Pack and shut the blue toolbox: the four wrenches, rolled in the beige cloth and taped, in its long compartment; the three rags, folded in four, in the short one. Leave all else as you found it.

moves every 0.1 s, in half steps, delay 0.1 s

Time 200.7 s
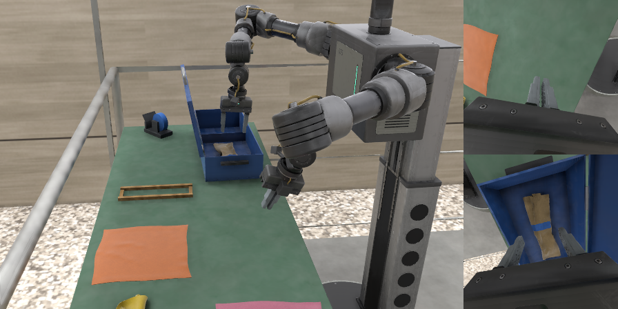C524 R501660655492600499401491487070e514567711 L523672539464591519592533519006e535585469

R505496443499502498494e469486438 L480498458493504487503
R504500431499500498500 L478502456493504487500
R506498422499500498493 L478502456493504487503
R504498414499502498500 L477502459493504487500
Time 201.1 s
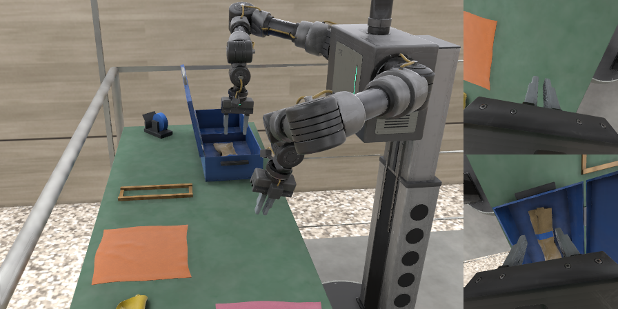C524 R502658643494600499401494488058e508564699 L518671529473595515596525514011e540580463

R504500412499502498494 L476500463493502487500
R502500406 L474500464493502487500
R501500404499502498495 L474500465493504487504
R501500404e486494400 L475502467493504489500
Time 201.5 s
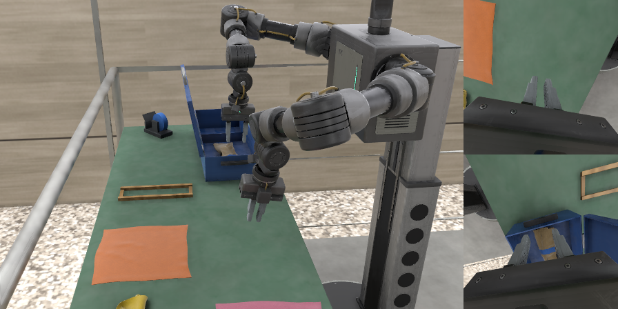C524 R503658624495600499401495489045e501565679 L513671521483598510598516511014e542578461

R501500404500502500495e492486401 L474502472494502491500
R501500409500502500500e498490405 L475500476495502491500
R497500412499502498496e500500415 L475500482495502491500
R492504415e502508423 L474500486496502493500
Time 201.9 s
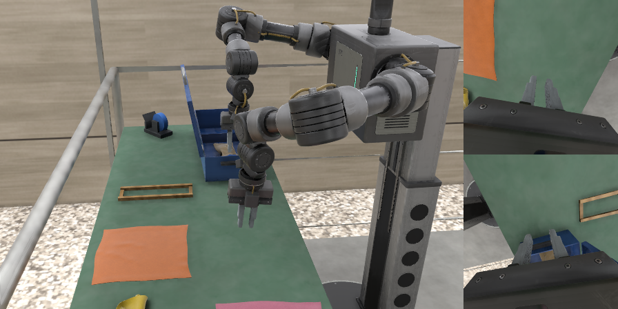C524 R503658603496600500400496491035e499563658 L507672514491599506599509508018e541576463

R484512415499502498496e506516420 L472500489495500495500
R477522413499502498500e510522414 L472502489495500497500
R470528409499502498496 L470502489497502497500
R465534408 L470502489497502495500
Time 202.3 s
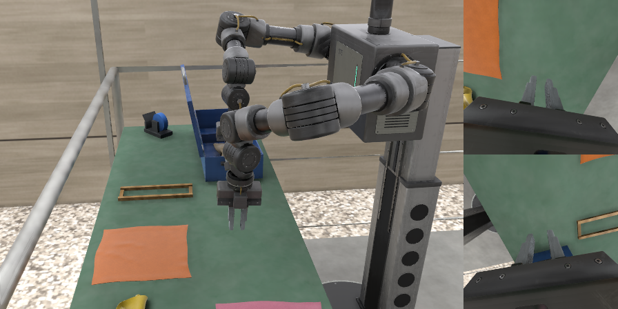C524 R500660584498600500400498492027e500566640 L502672512495600503600505507018e537575466

R462538411500502500500 L473502493
R463538423499502498500 L476504494497500497500
R465534431498502499496 L478504495e485494521
R471526444 L482502494499500498500e488494518
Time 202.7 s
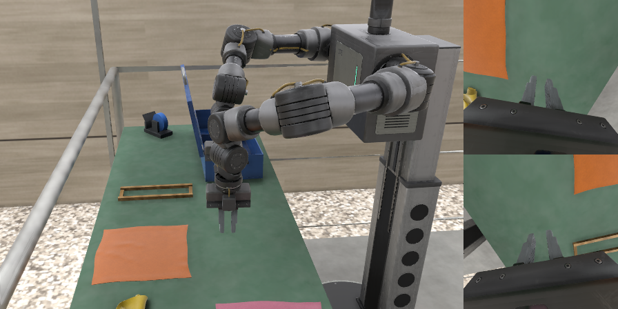C524 R492668565500600501400500494023e505574620 L496673510499600501600501506018e534575470

R479520460 L489500497499500498500e494498508
R488510478 L495498497
L498500501
hold
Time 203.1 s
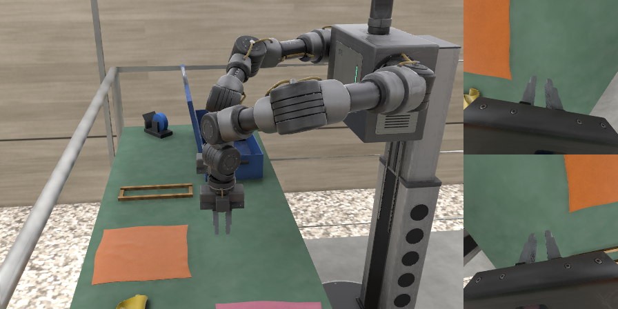C524 R487673556500600500400500494019e511579608 L493673509500600501600500506018e532574472

hold
hold
R500500500
B504500502
